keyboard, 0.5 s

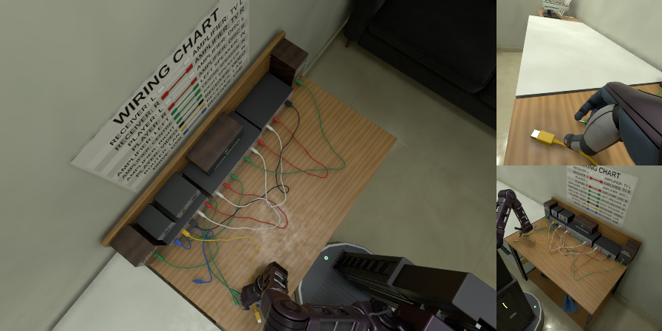R 12 1168 -217, 12 87 -48, -97 -1 -26, 13, tips 12 21 104, 13 57 105, 6 36 62, -8 34 55, -18 33 50. Base. Camera 1240, 0 97 24, 100 0 0

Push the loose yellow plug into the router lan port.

> d3 f8 s6 q3 x1
